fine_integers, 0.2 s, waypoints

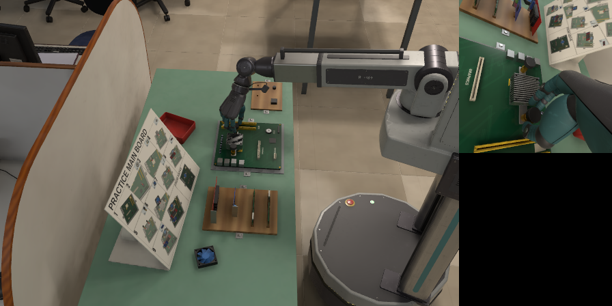R 643 204 67, -2 -13 -99, 19 97 -13, 29, tips 15 26 122, 24 69 123, 6 69 123, -9 32 78, -18 32 70. Base. Camera 96 1384 1228, 31 -63 -71, -90 -44 0
64251,20388,6707,-2990,-31110,2048,2856,1502,2559,12177,2353,6910,12263,634,6920,12281,-904,3169,7827,-1833,3227,7024,0,0,0

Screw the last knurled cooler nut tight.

64357,20343,6800,4657,-31156,2001,2859,1514,2567,12179,2351,6915,12263,635,6934,12279,-916,3159,7773,-1782,3253,7082,3,-6,-3
